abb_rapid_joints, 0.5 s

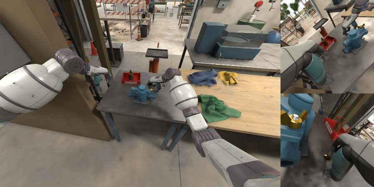R joints 54 21 -7 84 47 -76 -34, 826 -265 4, 6 4 -100, 77 64 7, 3, tips 24 40 133, 27 72 135, 9 54 88. L joints 84 44 -56 109 61 -71 19, 738 103 194, 0 0 -100, -80 60 0, 61, tips 21 -17 153, 33 -99 155, 9 -99 155. Torso joints 463. Base. Head -12 45. Camera 204 -17 624, 69 -15 -71, -21 -98 0
T_ROB_R: MoveAbsJ [53.8,21.5,-6.9,83.8,46.6,-76.3,-33.9], vmax, fine, tool0;
T_ROB_R: g_MoveTo 3.0;
T_ROB_R: Set_thumb [24.2,39.7,132.6];
T_ROB_R: Set_index [27.3,72.2,135.0];
T_ROB_R: Set_middle [9.0,53.9,88.4];
T_ROB_L: MoveAbsJ [84.1,44.1,-56.4,108.8,60.7,-71.4,19.1], vmax, fine, tool0;
T_ROB_L: g_MoveTo 61.4;
T_ROB_L: Set_thumb [21.2,-17.1,153.4];
T_ROB_L: Set_index [33.3,-98.7,154.6];
T_ROB_L: Set_middle [8.7,-99.0,154.8];
Set_torso [463.4];
Set_base [0.0,0.0,0.0];
Set_head [-12.0,45.3];

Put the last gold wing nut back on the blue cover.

T_ROB_R: MoveAbsJ [55.6,19.6,-8.0,96.3,37.2,-84.1,-15.0], vmax, fine, tool0;
T_ROB_R: g_MoveTo 0.0;
T_ROB_R: Set_thumb [25.1,44.7,131.3];
T_ROB_R: Set_index [28.1,67.5,133.3];
T_ROB_R: Set_middle [9.0,53.9,81.2];
T_ROB_L: MoveAbsJ [84.1,44.1,-56.4,108.8,60.7,-71.4,19.0], vmax, fine, tool0;
T_ROB_L: g_MoveTo 61.3;
T_ROB_L: Set_thumb [21.2,-17.0,153.4];
T_ROB_L: Set_index [33.3,-99.0,154.7];
T_ROB_L: Set_middle [8.7,-98.9,154.7];
Set_base [-0.1,0.1,0.0];
Set_head [-12.1,45.3];
